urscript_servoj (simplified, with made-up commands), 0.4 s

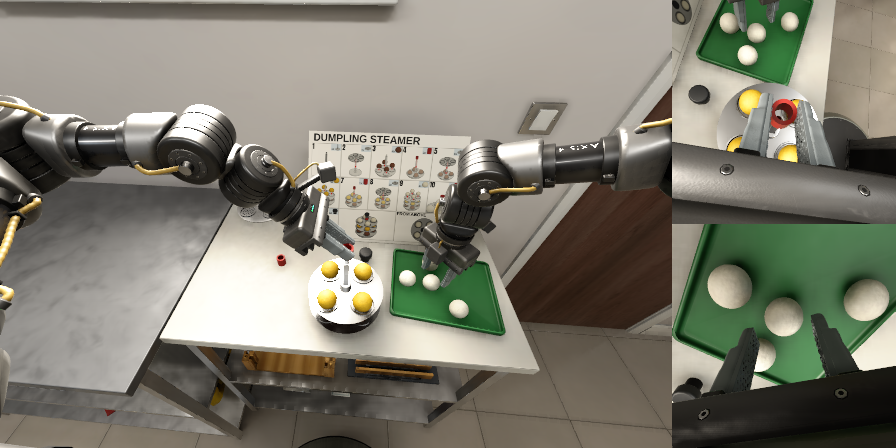R joints 105 23 -121 103 -63 8 40, 518 -194 60, 1 0 -100, -78 -62 0, 50. L joints 99 34 -94 122 -42 6 -87, 451 18 206, 1 -71 -71, -100 -1 0, 22. Torso joints 742. Base. Camera 131 8 581, 71 7 -70, 9 -100 0
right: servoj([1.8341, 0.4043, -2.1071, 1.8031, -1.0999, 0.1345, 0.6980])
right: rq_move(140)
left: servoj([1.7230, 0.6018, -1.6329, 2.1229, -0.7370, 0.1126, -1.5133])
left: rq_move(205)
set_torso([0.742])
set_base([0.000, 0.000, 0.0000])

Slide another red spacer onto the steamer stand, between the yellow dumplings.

right: servoj([1.8339, 0.4033, -2.1073, 1.8011, -1.0999, 0.1355, 0.6971])
left: servoj([1.6935, 0.6066, -1.6435, 2.1228, -0.7254, 0.0897, -1.5449])
left: rq_move(255)
set_base([0.000, 0.000, 0.0001])
